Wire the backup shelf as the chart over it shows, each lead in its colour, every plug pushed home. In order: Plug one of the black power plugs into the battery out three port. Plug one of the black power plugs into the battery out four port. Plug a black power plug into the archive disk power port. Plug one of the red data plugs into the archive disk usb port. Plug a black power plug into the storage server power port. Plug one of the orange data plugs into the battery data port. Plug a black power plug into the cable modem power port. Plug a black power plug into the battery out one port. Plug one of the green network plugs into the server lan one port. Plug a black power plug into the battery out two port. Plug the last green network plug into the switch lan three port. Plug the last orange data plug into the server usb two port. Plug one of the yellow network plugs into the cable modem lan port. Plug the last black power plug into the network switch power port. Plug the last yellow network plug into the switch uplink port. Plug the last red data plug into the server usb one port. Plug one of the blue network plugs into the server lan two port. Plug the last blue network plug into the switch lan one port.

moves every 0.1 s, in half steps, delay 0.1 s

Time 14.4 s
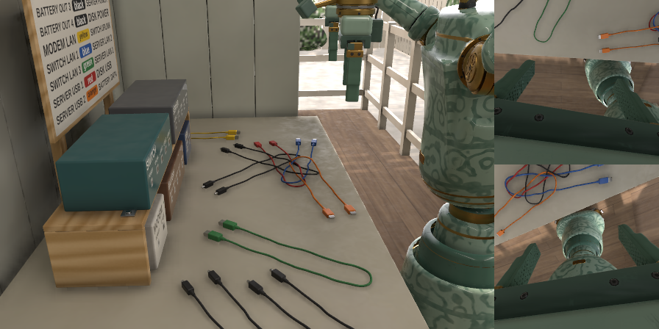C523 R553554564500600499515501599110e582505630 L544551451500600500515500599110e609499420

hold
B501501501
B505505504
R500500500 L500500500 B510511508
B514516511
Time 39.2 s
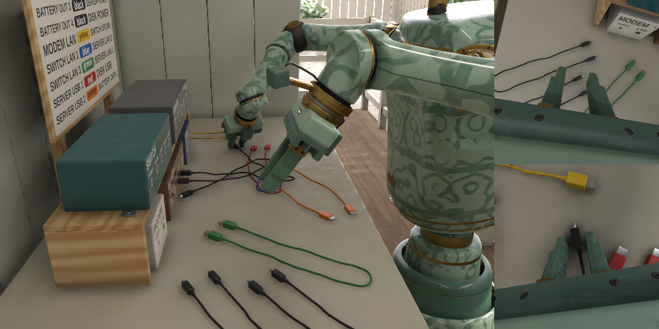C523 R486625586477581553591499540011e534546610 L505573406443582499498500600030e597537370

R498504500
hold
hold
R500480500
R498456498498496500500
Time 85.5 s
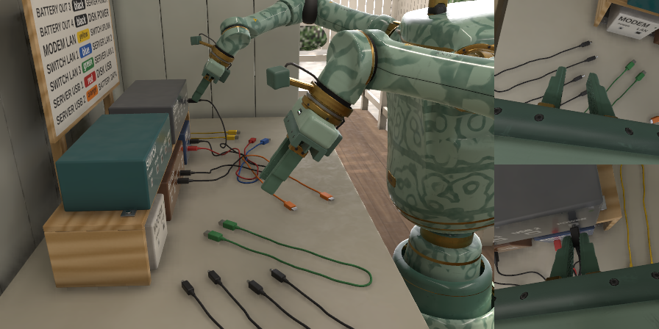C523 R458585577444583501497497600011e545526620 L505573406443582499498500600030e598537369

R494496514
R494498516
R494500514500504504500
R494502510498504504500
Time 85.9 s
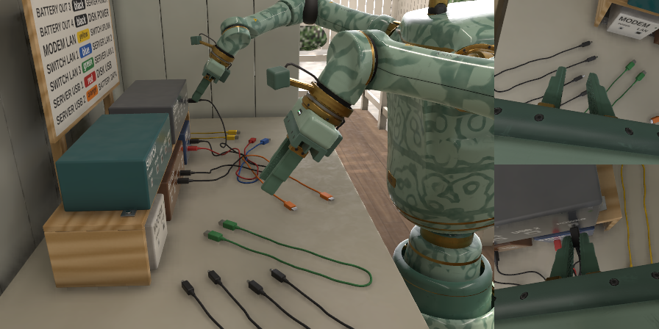C523 R458585577444583500496497600011e545527620 L505573405443582499498500600030e598537369

R494502506494506502500
R494502502492506502500
R494502500492504502500
R496502498494502502500
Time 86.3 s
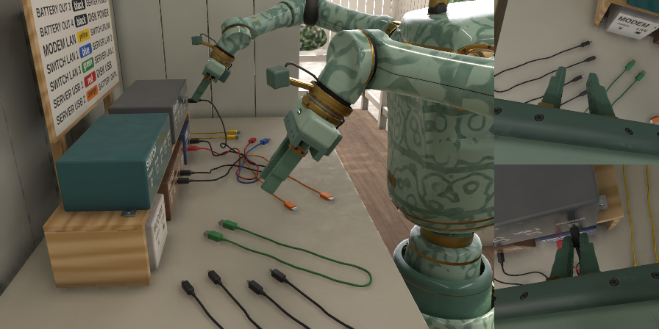C523 R458585577443582497498503600011e546528621 L505573406443582499499500600030e597537370

R496502496494500500500
R494500496496500500500
R496500496496500500500
hold
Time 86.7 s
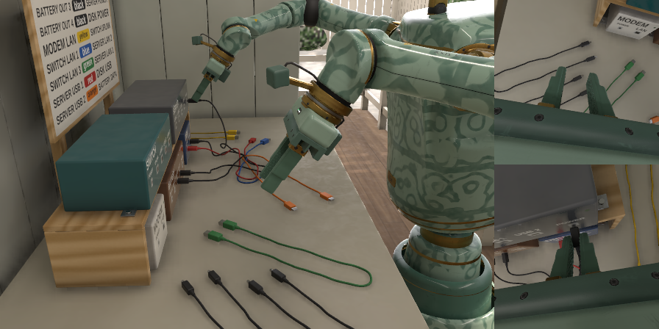C523 R458585577444582495499506600011e546528622 L505573406443582499499500600030e597537370

R496502496
R494504496500498502500
R494506494
R496506492
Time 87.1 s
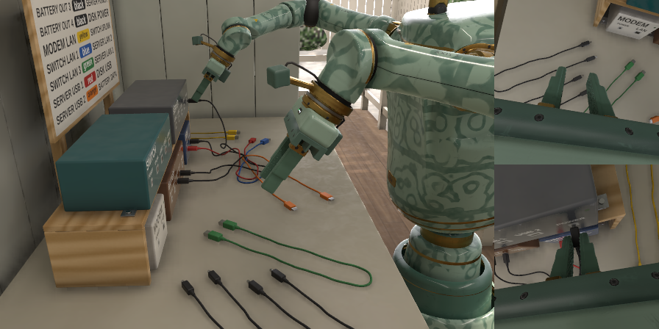C523 R458585577443582495500506600011e546529622 L505573406443582499498500600030e597537370

R496508492
R494508492
R496510490
R496508492
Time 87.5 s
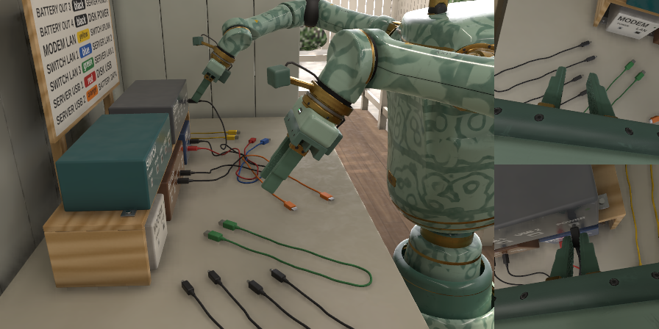C523 R458585577442582495500506600011e546529622 L505573406443582499498500600030e597537370

R496506494502496498500
R496502498504496498500
R494500500506498500500
R496498502504498500500
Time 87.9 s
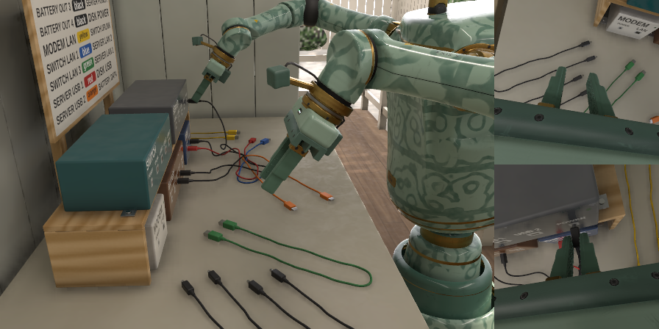C523 R458585577443582497499503600011e546528621 L505573406443582499498500600030e598537369

R494498504504498502500
R494496504
R496496504502500502500
hold
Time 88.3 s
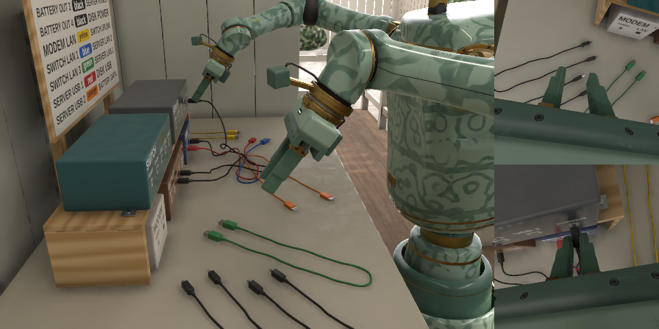C523 R458585577444583498498501600011e546528621 L505573406443582499498500600030e598537369

R494498502
hold
R496496500
R496498500
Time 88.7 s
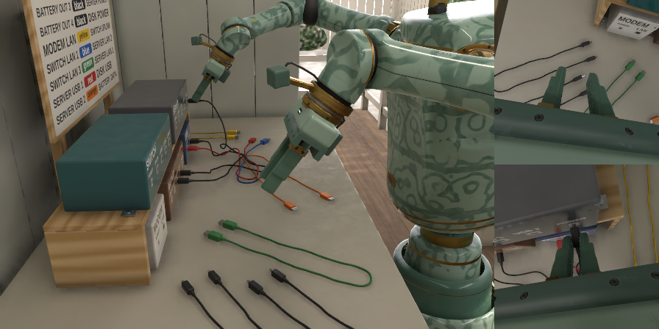C523 R458585577444583498498501600011e545527621 L505573406443582499498500600030e598537369

R494498498
R494496496
R496496494
R496496492
